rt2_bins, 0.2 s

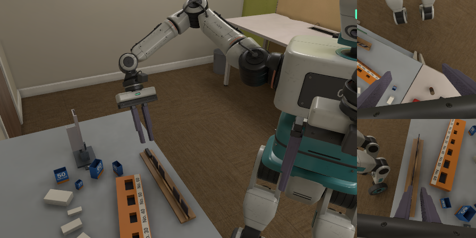R 213 -527 867, 32 44 -84, 81 -59 0, 20. L 440 -18 1079, 0 0 -100, 0 100 0, 128. Base. Camera 839 -104 1438, -75 -37 -55, -45 89 2

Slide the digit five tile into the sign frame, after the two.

0 125 138 110 141 117 128 216 128 128 128 128 128 128 0 128 128 128
